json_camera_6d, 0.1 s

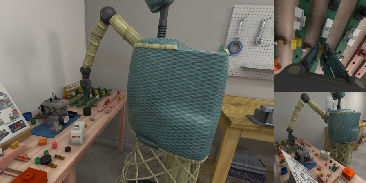R -455 39 1307, -7 95 30, 98 13 -17, 12. Base. Camera 529, 7 -95 -29
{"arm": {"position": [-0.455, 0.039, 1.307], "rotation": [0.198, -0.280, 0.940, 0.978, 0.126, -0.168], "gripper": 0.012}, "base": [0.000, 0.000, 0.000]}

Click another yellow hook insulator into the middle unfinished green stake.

{"arm": {"position": [-0.456, 0.047, 1.309], "rotation": [0.198, -0.281, 0.939, 0.978, 0.126, -0.168], "gripper": 0.011}, "base": [0.000, 0.000, 0.000]}
